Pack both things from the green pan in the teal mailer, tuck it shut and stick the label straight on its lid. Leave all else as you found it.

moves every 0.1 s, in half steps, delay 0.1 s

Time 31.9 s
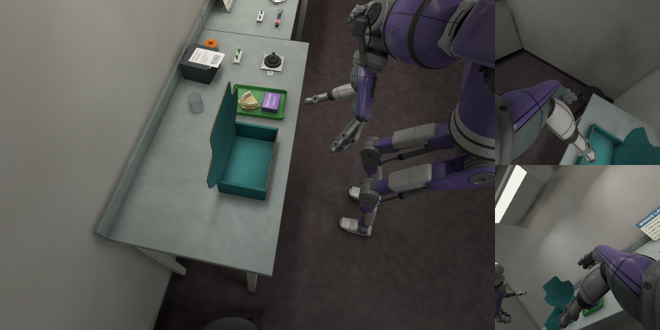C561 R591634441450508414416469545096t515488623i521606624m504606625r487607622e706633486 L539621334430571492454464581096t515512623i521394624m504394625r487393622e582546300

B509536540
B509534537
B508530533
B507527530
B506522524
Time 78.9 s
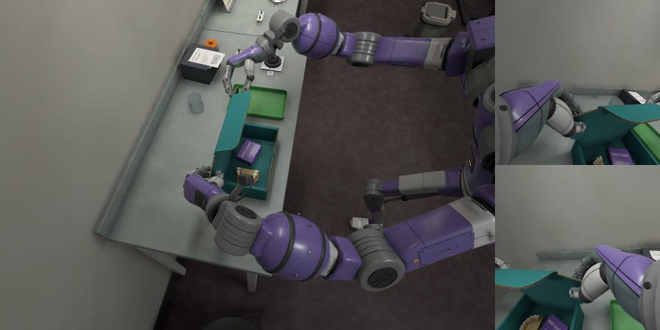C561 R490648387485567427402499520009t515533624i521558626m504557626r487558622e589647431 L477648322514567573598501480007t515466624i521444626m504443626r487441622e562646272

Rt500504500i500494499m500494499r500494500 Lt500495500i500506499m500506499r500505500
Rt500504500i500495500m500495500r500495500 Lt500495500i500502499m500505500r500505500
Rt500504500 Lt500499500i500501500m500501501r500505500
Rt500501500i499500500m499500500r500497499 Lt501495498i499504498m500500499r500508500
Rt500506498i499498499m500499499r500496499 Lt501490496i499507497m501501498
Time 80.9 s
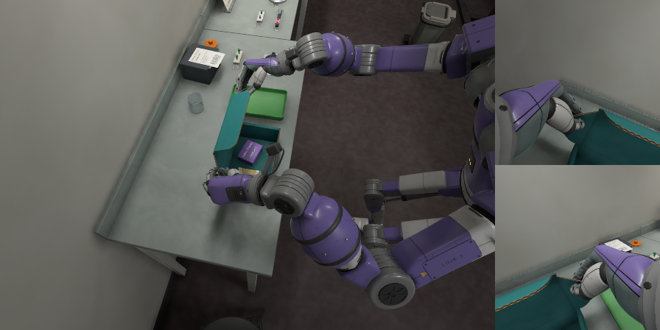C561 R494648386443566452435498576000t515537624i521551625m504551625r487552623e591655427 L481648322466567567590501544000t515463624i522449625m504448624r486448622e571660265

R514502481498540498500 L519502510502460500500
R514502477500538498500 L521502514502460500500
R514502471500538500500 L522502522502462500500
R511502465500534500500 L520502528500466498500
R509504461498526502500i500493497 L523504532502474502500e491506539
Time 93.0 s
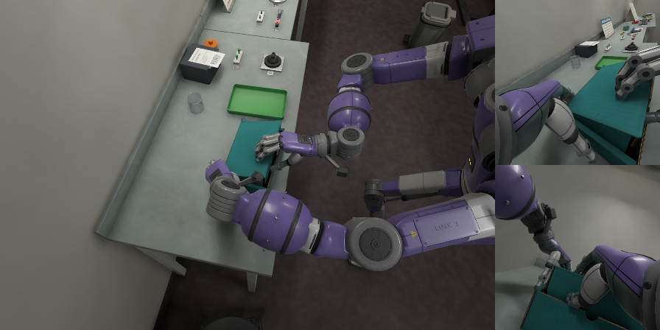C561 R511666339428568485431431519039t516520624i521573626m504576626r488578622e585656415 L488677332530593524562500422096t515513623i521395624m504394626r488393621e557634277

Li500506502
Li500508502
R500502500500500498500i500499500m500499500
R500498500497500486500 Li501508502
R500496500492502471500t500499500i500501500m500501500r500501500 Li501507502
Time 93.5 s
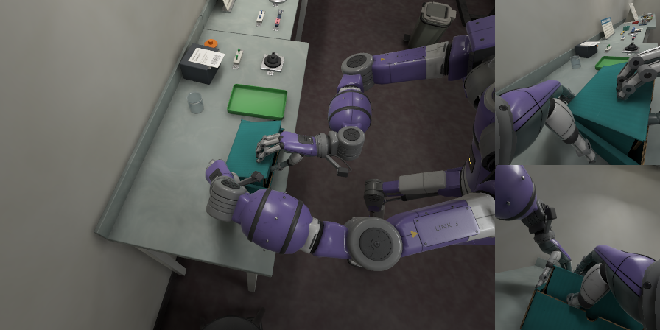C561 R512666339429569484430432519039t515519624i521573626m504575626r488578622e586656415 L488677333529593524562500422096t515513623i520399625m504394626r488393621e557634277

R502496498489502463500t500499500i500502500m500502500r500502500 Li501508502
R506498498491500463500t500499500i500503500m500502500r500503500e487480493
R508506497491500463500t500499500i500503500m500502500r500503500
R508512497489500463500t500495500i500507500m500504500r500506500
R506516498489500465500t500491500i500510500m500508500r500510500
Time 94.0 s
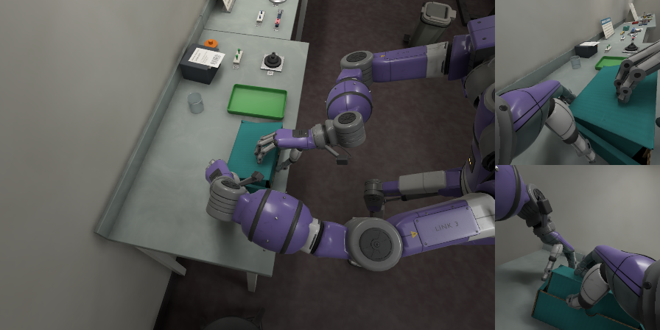C561 R514666339454586478412459525046t515517624i521576626m504581626r488582622e583652413 L488677333529593524562500422096t515513623i521403626m504394626r488393621e557634277

R504520498492500471500m500508500r500510499 Li500504501
R502522498494500478500m500506500r500505500e496496496
R500524500497500486500m499503500r500500499
R498520500r500497500 Li499503500
R500516500m499500500r500496500
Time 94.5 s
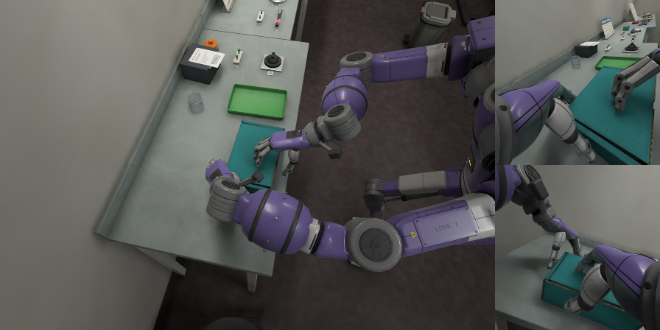C561 R516671338471592473406478526064t515508624i521585626m504589625r488592621e582651412 L488677332529593524562500422096t515513623i521403627m504394626r488393621e557634277

R500510500500500498500m500499500r499496501
Rm500498500r499495501 Li500503501
Rr499494501 Li500504501
Rm500497500 Li500503501
R500502502t500502500i500498500r499495500 L498494498t500497501i500501501m500502500r500503500
R503478516t500508500i500493500m500492500r499491500 L485462491t500492502i501497500m500508500r500509500
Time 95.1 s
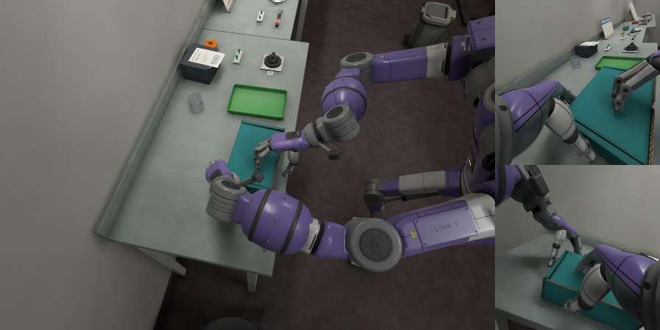C561 R516672338472592473406479526063t515508624i521585626m504587625r488590621e582652412 L488677332529593524562500422096t515513623i520404627m504394626r488393621e557634277

R503452536t500511500i500489500m500488500r499488500 L477422484t500488502i501495499m500511500r500512500
R492442573502502504500t500511500i500489500m500488500r500488500 L488388481504504506500t500489501i501494499m500511500r500512500e496440496
R483456604507504507500t500510500i500488500m500488500r500488500 L511384483509508511500t500489500i500495499m500511500r500512500e506452457
R479476606509504509500t500509500i500494500m500495500r500489500 L541412487513510515500t500491499i500496499m500512500r500512500
R478490592511504509500t500503500i500495500m500495500r500495500e527486560 L566446496515512517500t500491499m500512499r500512500
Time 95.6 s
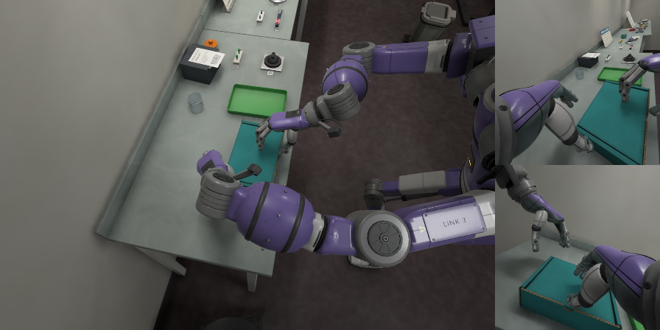C561 R514662352469592475407476527037t515520625i521572626m504573625r487575621e584647422 L486657329526593526560505420081t515499625i521398626m504408626r488408621e556624276

R477496584511504509500t500503500m500497500r500496500e526488552 L580466499517514517500t500490500m500512500r500512500
R470496595513506513500t500504499i500495499e533490553 L601478506524520522500t500489500m500512500r500512500
R463502613515508517500t500501500i500499500e539494555 L617490510528524528500t500489500m500512500r500512500
R458504622518508519500t500501500e541496553 L601504510533526533500t500491500m500512500r500512500
R456508624520510518500i500502500e540498547 L561516507533528533500t500491500m500512500r500511500
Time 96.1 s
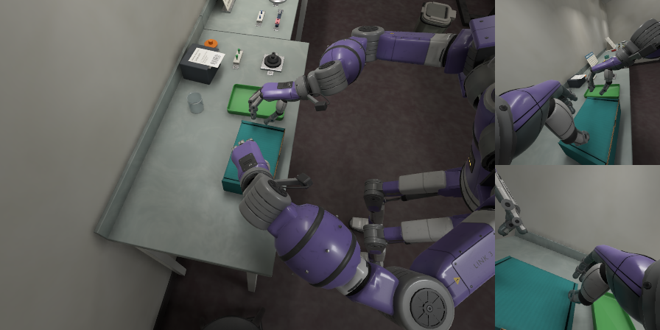C561 R507660378459590487411463528024t515527624i521565625m504568625r487568621e593645437 L508648330513591539544530415057t515483624i521396625m504427625r488427622e569630250

R454508620520510518500e535500537 L488530499533528531500t500492500m500505500r500505500
R454510618520508518500e533500531 L423536490531528530500t500491500m500505500r500504500
R459508608518508519500e528502524 L401536488526522524500t500501500i500503501m500501500r500489500
R464506599515506517500 L409528490520516518500t500494498i500509502m500505499r500488500
R470506593513506515500 L423520490513512515500t500498500i500504501m500501500r500503500
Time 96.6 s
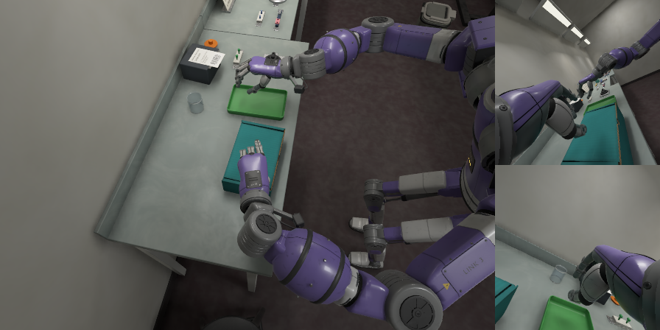C561 R495662410444583505421445526026t515526624i521567625m504567625r487568621e601644446 L502654330501579561512561421040t515472625i521396625m504438626r488435622e569642255

R466506603513506515500 L433512490509508511500i500507500r500505500
R463508607513506515500 L445504493504504506500i500508499
R459514606513506513500e500504500 L470500497t500498500r500504500
R454522602511506513500e489506489 Li500509499r500504500
R456526574507504509500 Li500510500
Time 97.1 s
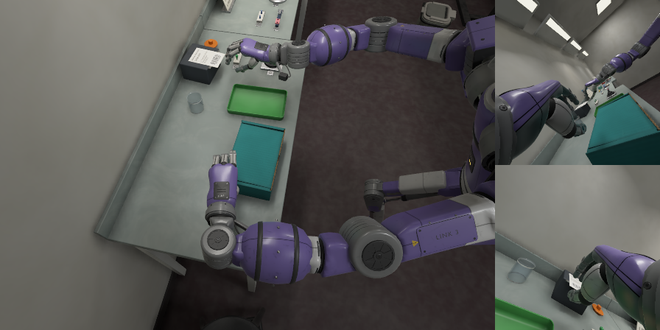C561 R484665439434573519430432522026t515526624i521567625m504567625r487568621e604646448 L487656328499574568502568426030t515469624i521411626m504439625r487436622e557636277

R462528545 L498498498i500511500
R476522522 Li500512500
R489510509 Li500512500
Li500512500
Li500513500
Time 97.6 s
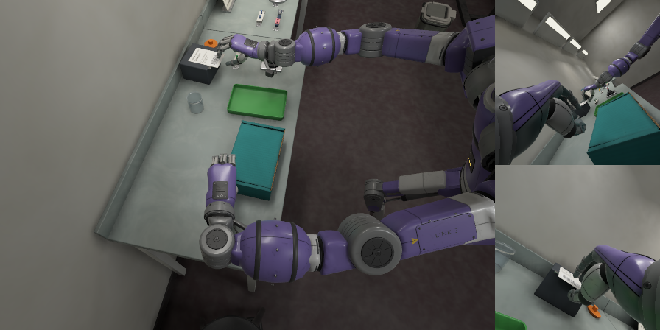C561 R477669449433571521433429522026t515526624i521567625m504567625r487568621e600648443 L487656328499574567502567426020t515468624i521428626m504439625r488438622e557635277

Lt500491498i500504499m500503499
Lt499500500i500502500m500499500
R498500500 Lt499500500i500502500m500500499
R484504505 Lt501495498i500508498m500502499
R469506511 Lt500502501i500503500m500499500
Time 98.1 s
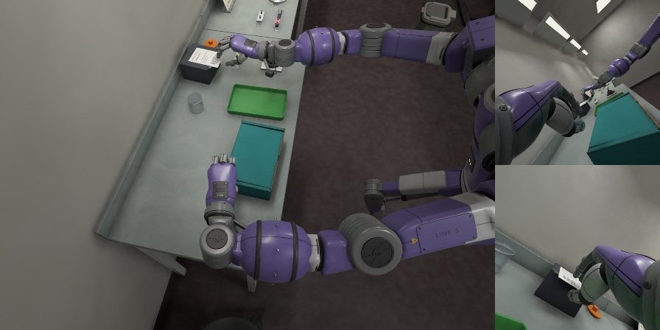C561 R477669449432571521433429522026t515526624i521567625m504567625r487568621e599648442 L487656328499574567502567426013t515466624i521437626m504439625r488438622e557635277

R461506511 Lm500499501
R465502511
R477498508
Lt500501500
hold
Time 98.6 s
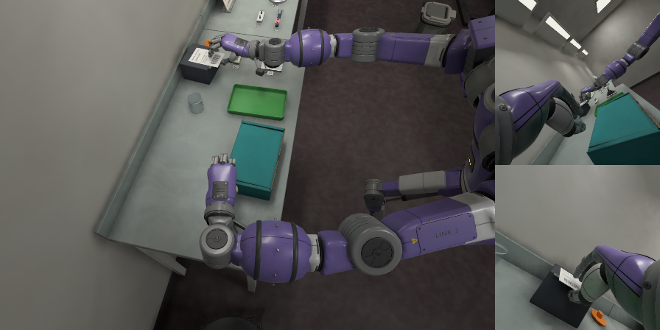C561 R469670451432571521433429522026t515526624i521567625m504567625r487568621e592646435 L487656328499574567502567426014t515467625i521439626m504438625r488438622e557635277

R500500498
Rt500503500i500498500m500498500r500498500
R502500498t500505500i500495500m500495500r500495500
R504498500t500505500m500495500
R506498499t500505500i500495500m500495500r500495500
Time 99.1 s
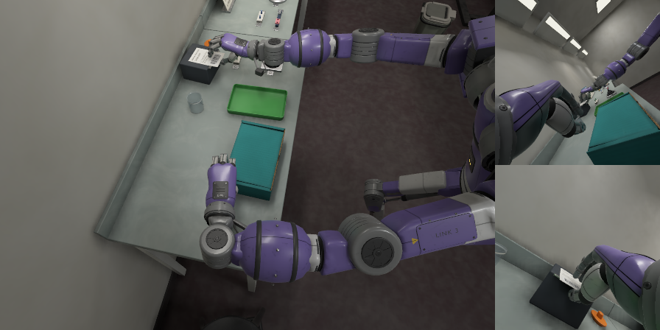C561 R469670451432571521433429522020t515530624i521564625m504564625r487565621e592646436 L487656328499574567502567426014t515468625i521439626m504438625r488438622e557635277

Rt500505500i500495500m500495500r500495500
R504500498t500504500i500495500m500495500r500495500
R504500500t500504500i500495500m500495500r500495500
R504500500t500505500i500495500m500495500r500495500
R504498500i500495500m500495500r500495500
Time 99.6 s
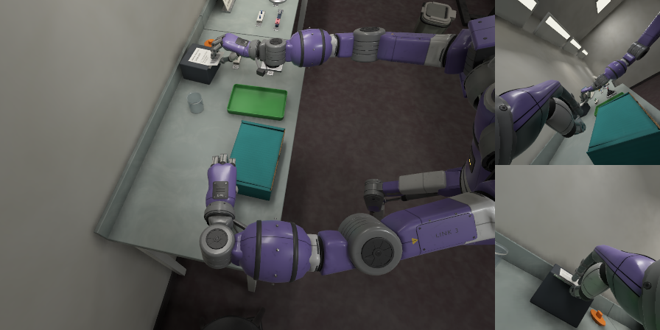C561 R470670451432571521433429522007t516535625i521558625m504558626r487558622e593646437 L487656328499574567502567426014t515468625i521439626m504438625r488438622e557635277

R504498498t499505500i500494500m500494500r500495500
Ri500496500m500499500r500496500
Rt500506498i500496498m500497498r500495500
Rt502512496i499494497m501496497r501498499
R500490500t502516493i499491495m501494496r501496499
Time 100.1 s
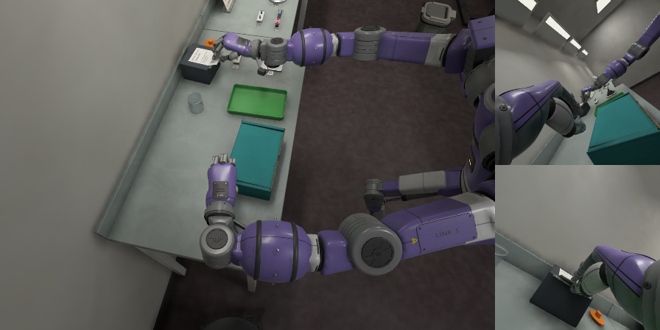C561 R471669451432570521433429522001t515539625i521554626m504555626r487552622e594646438 L487656328499574567502567426014t515468625i521439626m504438625r488438622e557635277

R502474500r501496498
R502456498i499490496m500493497
R502442500t501512495 L502500500500500502500
R500426500m500494498e500452520 L500500500
R500416498
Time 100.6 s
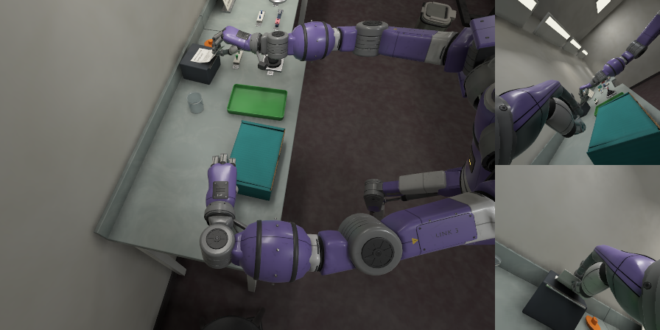C561 R471662450432571521433429522000t515543623i521553625m504553625r488548621e594642440 L487656328499574567502567426014t515468625i521439626m504438625r488438622e557635277

R504418482
R511430461
R521458434
R527480411500498500500e507500507
R528500403e504506502
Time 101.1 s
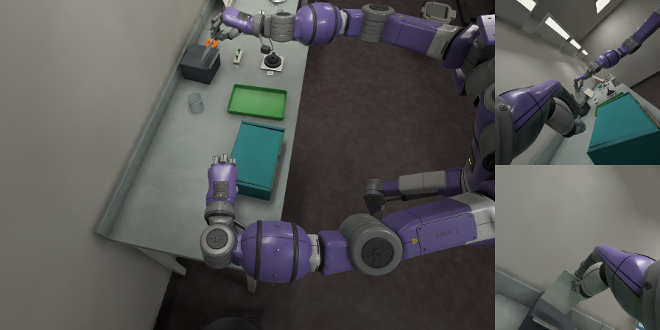C561 R474643440432571521433429522000t515542623i520553625m504553625r488548621e596634444 L487656328498574567501567426014t515468625i521439626m504438625r488438622e557635277

R528500401500498500500
R530502397
R532500397500496500500
R530500397
R530502397e480506474
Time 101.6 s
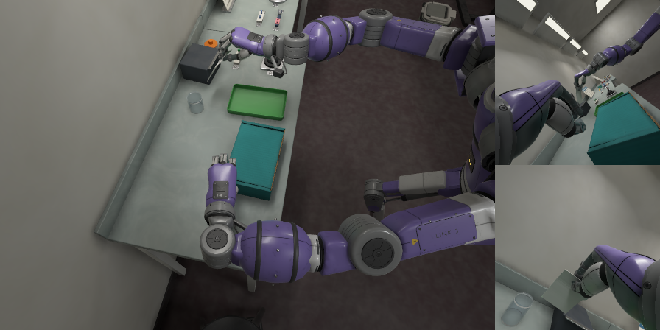C561 R481643417432570520433429520000t515542623i520553625m504553625r488548621e594637442 L487656328498574567501567426014t515468625i521439626m504438625r488438622e557635277

R530500397500498498500
R530498399
R530502399500498500500
R530502397500498500500e470506454
R530502397500496500500e470502450
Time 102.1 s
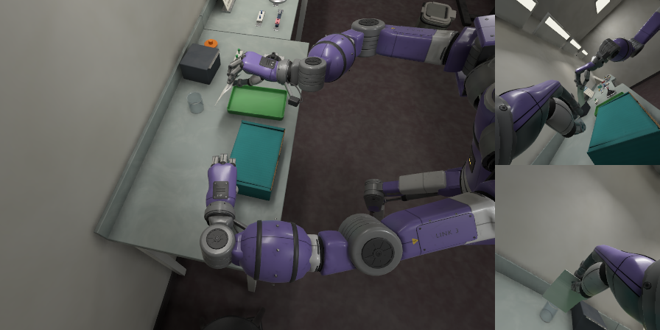C561 R489643391432571519432429519000t515542623i520553625m504553625r488548621e588639433 L487656328498574567501567426014t515468625i521439626m504438625r488438622e557635277

R532498397e469502444
R532500399e471506438
R530500399500498500500e472506434
R526506407e477506436
R525516416502498498500
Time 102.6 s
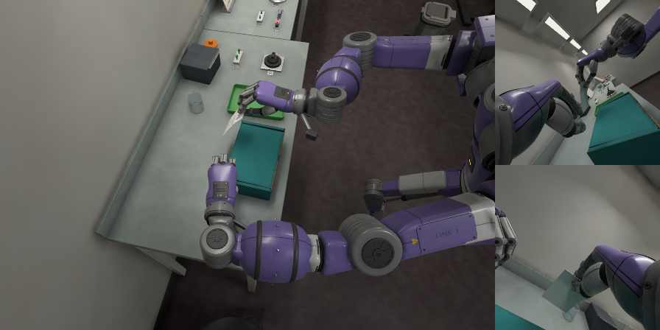C561 R497643364431570517432429518000t515542623i520553625m504553625r488548621e581640419 L487656328498574567502567426014t515468625i521439626m504438625r488438622e557635277

R522530446
R516542475500498500500
R519542492
R524528496
R520516496
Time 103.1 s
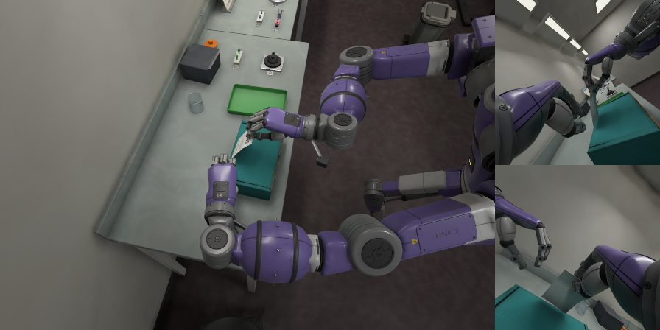C561 R502651352431571517431429517000t515542623i520553625m504553625r488548621e579645410 L487656328498574567502567426014t515468625i521439626m504438625r488438622e557635277

R510508497
Rt502512496i500489496
hold
hold
hold
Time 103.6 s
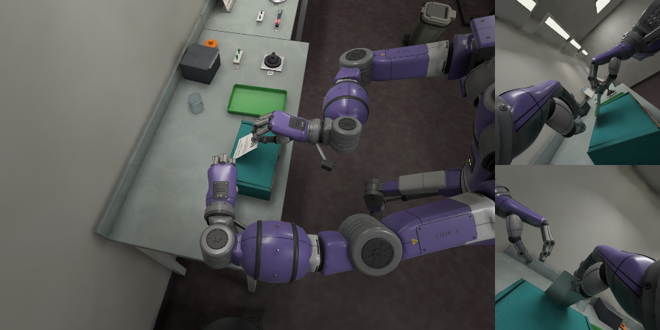C561 R505653351431571517431429516000t515542624i521552625m504552625r488548621e580647410 L487656328498574567501567426014t515468625i521439626m504438625r488438622e557635277

R504502500
R508506499e500498502
R514514497e500502502
R518520497 L500502504
R522530494 L504506528
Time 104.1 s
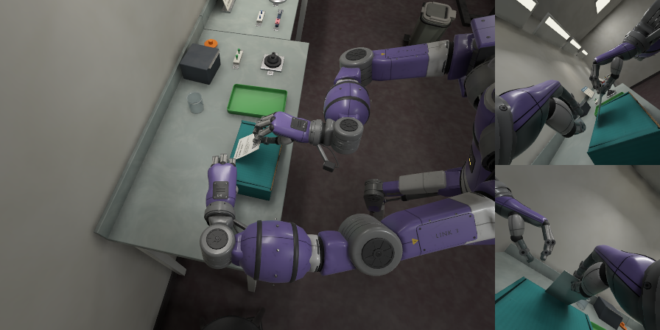C561 R506654351431571516431429517000t516542624i522552625m504553625r488548621e580647411 L487656328498574567501567426014t515468625i521439626m504438625r488438622e557635277

R522534494 L510510553
R522538494 L514516575
R518538497 L515518579e505524508
R512534497 L515520583
R510532499 L517522583
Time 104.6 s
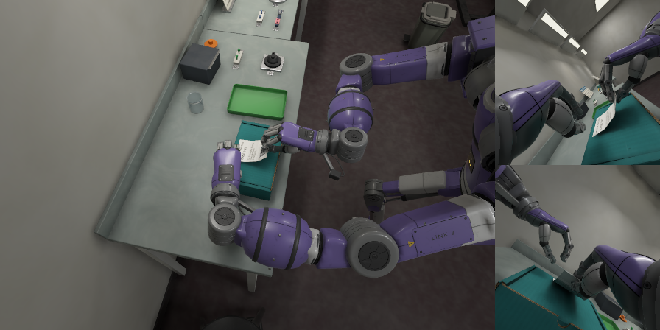C561 R512664349431571517431429516000t516542624i522552625m504553625r488548621e583654410 L490659343498574567501567426014t515468625i521439626m504438625r488438622e558642278

R506524499 L514528567
R504514500 L508530544
L504528520
R500506500 L501524506
L500522500
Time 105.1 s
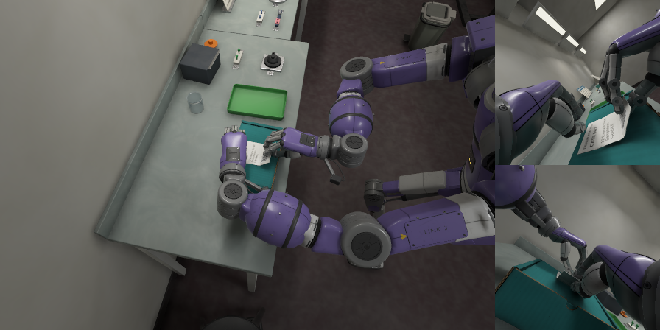C561 R513668349431570517431429516000t516542624i522552625m504553625r488549621e584656410 L492666356498574567501567426014t515468625i521439626m504438625r488438622e559646283

L500518500
L500514500
hold
Lt500506502
hold
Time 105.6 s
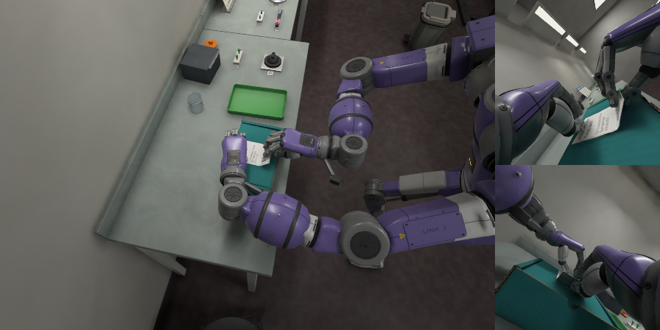C561 R513669349431571517431429516000t516541624i522552625m504552625r487550621e584656410 L492669356498574567501567426009t515463623i521439626m504438625r488438622e559647283

Ri498491496m500496498r501497499 Lt499508502
Lt499509502
Lt499510502
Lt499511502
Lt499512502
Lt499512502
Lt499513502
hold
Rt501506498i500496498m500498499r500498499 Lt499514503
Rt499500500i500500501m500499500r500499500 Lt499514503
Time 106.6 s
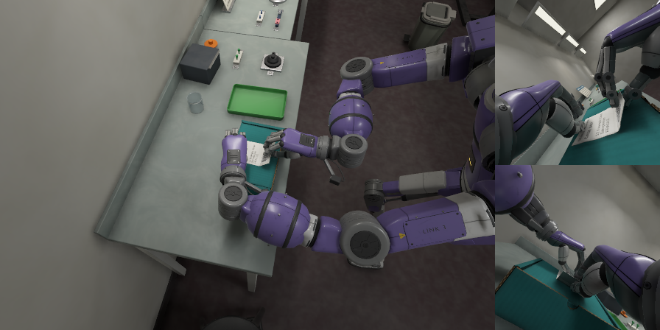C561 R513668349431571517431429516000t516541624i520552625m504552625r488550621e584656410 L492668356498574567501567426011t515465623i521439626m504438625r488438622e559647284

Rt500499500i500501500m500501500r500501500 Lt499515503
R498500502t500498500i500502500m500502500r500502500
Rt500498500i500503500m500503500r500503500 Lt499515503
Rt499497500i500504500m500504500r500503500 Lt499516503
R500500500t499491500i500509500m500509500r500511500
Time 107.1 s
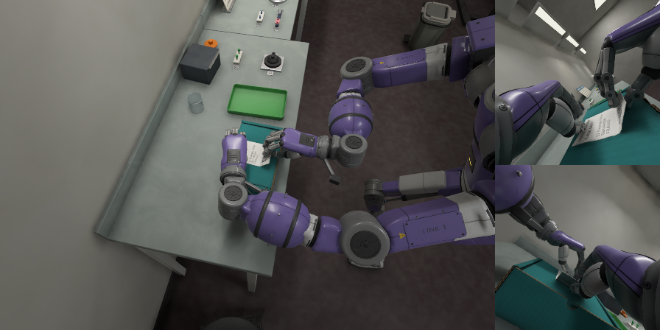C561 R513668349431571517431429516001t516538624i520555626m504555625r488552621e584656410 L492668356498574567501567426012t515466624i521439626m504438625r488438622e559647284

Rt498490500r500511500 Lt499516503
Rt498490499i501506500 Lt499517503
Rt498492499
Lt499518502
Rt497494500
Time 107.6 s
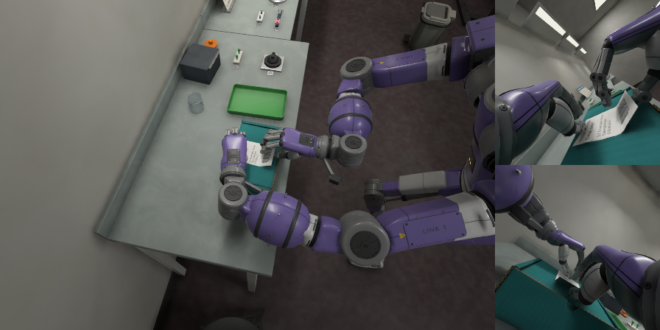C561 R513668349431570517431429517018t516530623i521563625m504563625r488563622e584656410 L492668356498574568501568426013t516466625i521439626m504438625r488438622e559647283

R510498497t497494501e496494500 Lt498518502
R522492494
R539490491t498495502 Lt496518502
R555494483t499497501
R558508479t500499501 Lt491518502
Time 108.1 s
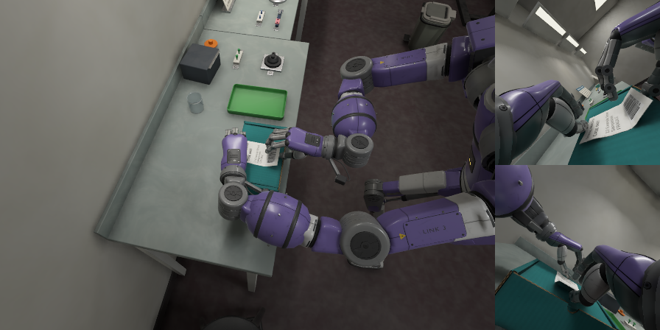C561 R518667349431570517432429517022t513526624i521563625m504563625r488564622e584655411 L493668356499574567502567426014t521467624i521439626m504438625r488438622e559647283

R548528476t501500500e507518483 Lt490518502
R530548479t501501500e508522481 Lt489517501
R516556481t502501500e510526481 Lt489517501
R505552488t501502500e511522487
R496548494t501499501m501499500e507516493 Lt492518502
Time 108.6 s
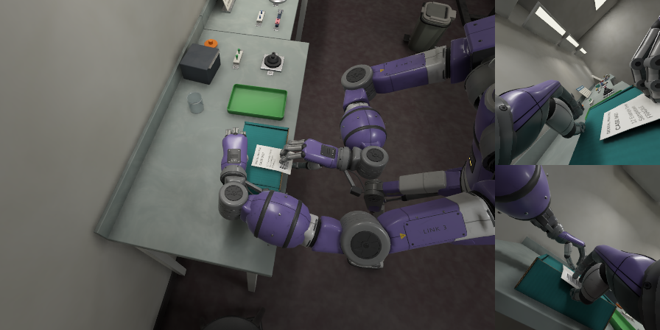C561 R528675344430570517432428517022t514529624i521566626m503567626r488565622e586661407 L493668356499574567501567426014t514468624i521439626m504438625r488438622e559647283

R488542501t501504500i500494499m501495499r500499500 Lt494517502
R486538501t501508498i500491498m501493498r500498499
Ri500490498 Lt496516502
Rr500498499 Lt497516502
Rr500499500
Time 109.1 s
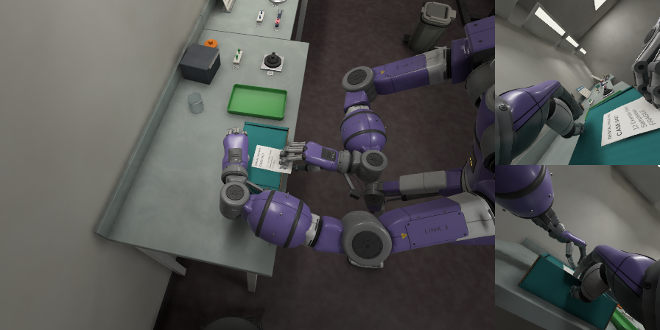C561 R528676343428567517435426517018t516536623i521568626m504570626r487568621e586662406 L493667356498574567501567426015t513468624i521439626m504438625r488438622e559648283

R490530501t500499500i500492498 L494504497t501500501i500506500m500505500r500505500
R494520501t500496501i500495499m501494499 L500486498t502497501
R496510500t500492502i500498500m500496500r501500500 L513478483t502495500i500506500m500506500r500506500e512500455
R498500500t500491502i500499500m500497500 L535480457500498500500t502492499i500506499m500506499r500506500e527510419
R496490500 L553492435500494500500t501492500i500506500m500506500r500506500e545520394
R494482502500498496500m501497499 L560498429t500494500e553518395
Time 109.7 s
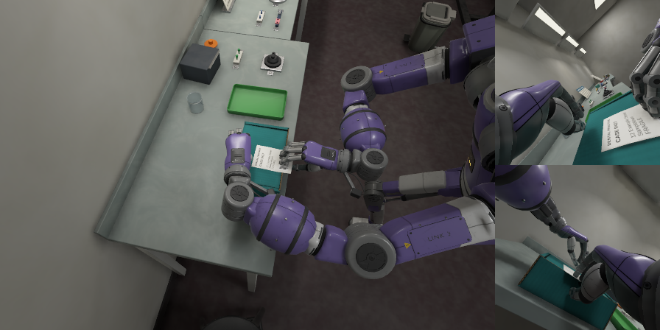C561 R528675344430570517432428516024t515530624i521568626m504570626r488568622e586661406 L496664353498575567502567425004t515464625i521445626m504445625r487445622e562648274

R493480507r499500500 L562500429502496498500t500495500
R493484509500496500500 L562502429502496498500t501492497i499505498m500503499
R495492506 L555510439500496500500t501488495i499507497m500504498
Rm500501500 L542522454t501488495i499507497
L524528476t501491497i500506498m500502499
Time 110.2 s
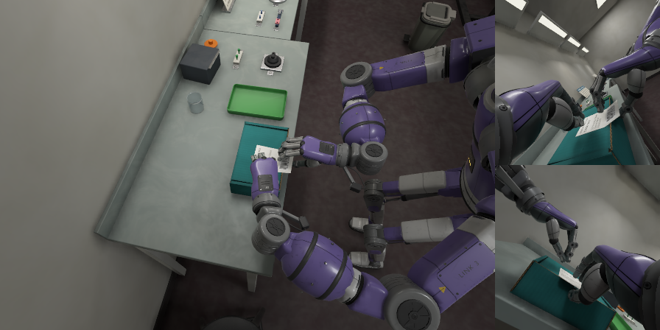C561 R526671345431570516431429515025t515526625i521567626m505567625r487568622e585659409 L512665335494574567506567426000t515458624i521449626m504450625r488449622e577652250

R498500500 L509526489t501496499i500503499m500501500
L502522500t501497499
L500520502t501497499m500501500
L500516500t501497499i500503499m500500499
L500512500t501494498i499505498m500502499
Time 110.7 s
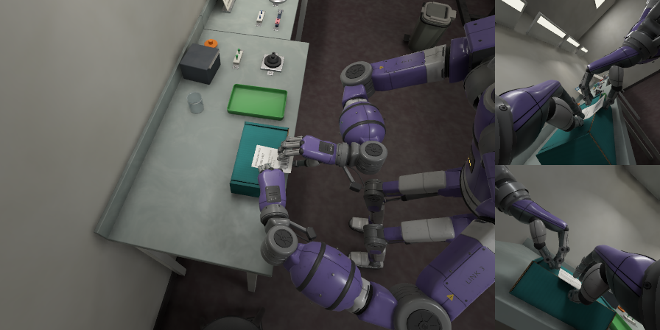C561 R526671345431570515431429515026t515526625i521567626m504568625r487568622e585659409 L515670331494574567506567426000t515456624i522448626m504450626r488449622e580654247

Lt502485493i499512495m501505497
Lt503476488i498518492m501508496
Lt503477488i498517492
R502500500t500506500i500494500m499495500r500495500 Lt502486493i499512495m500505497
R504498500 L498506500t502495498i503507498m500502499
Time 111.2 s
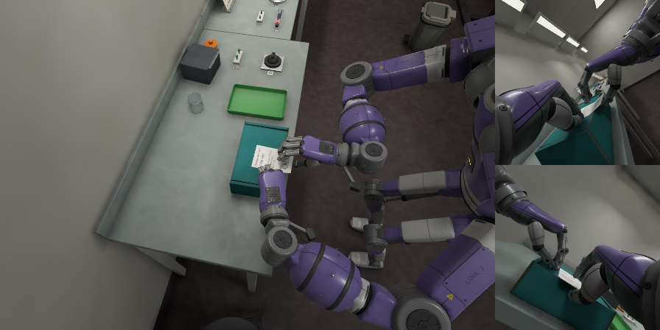C561 R526671345431570515431429515026t515526625i521567626m504568625r487568622e585659409 L515671332494574567506567426000t513453622i518447626m504450625r488449622e580654248

R504498498t500506500i500494500m500495500r500495500 L498508500t501503500i504503499m500501500
R504498500t500506500i500494500m500495500r500495500 L500510500m501500500
R504500500t500505500i500494500m500495500r500495500 Lt501498499i499506498m501502499
R504500500t500506500i500494500m500495500r500495500 Li499508498m501503499r500504500
R504500498t499506500i500493500m500495500r500495500 Lt501500501i498507498
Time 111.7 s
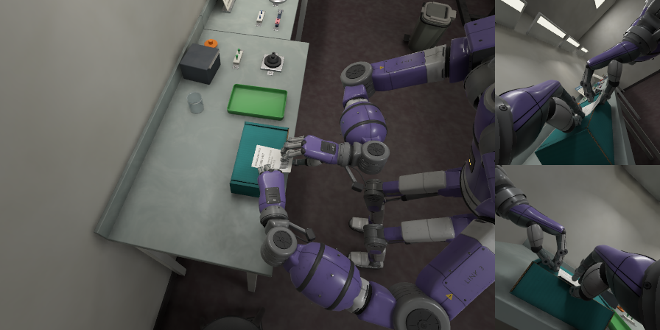C561 R527671345431570515431429515007t516536625i521557626m504559625r487559622e585659409 L515672331494574567506567426000t514453621i523447626m504449625r488449622e580655248

R504498498t499506500i500494500m500495500r500495500 Lt501500501i498507498
Rt500505499i500495499m500495500r500495500
R502500500t500504499i500497499m500495500r500495500 Lt502498500r500497500
Rt501508497i500493497m500499499r500493500 Lt502497499i499507497m500503498
R502500500t501514495i499489496m500499498 Lt502498500i499508497m500504498r500501500
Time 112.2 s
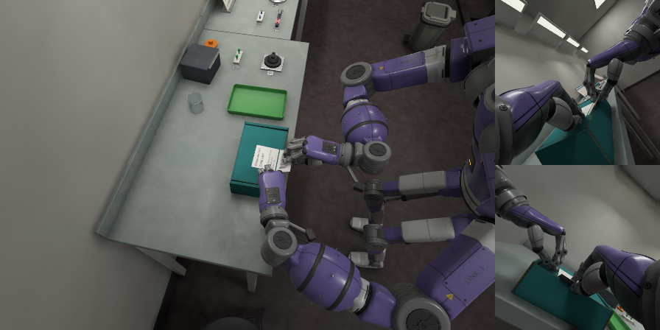C561 R528670344431570515431429515000t515539625i521554626m504554626r487553622e585659408 L515672331494574567506567426000t514452622i522447626m504449626r488452622e580655248

Rt502519492i499487495m501497497r501497499
Rt502518493r501496498
Rr501495498
Rt501516494r501496498 Lt502499500r500501499
Rr501496498
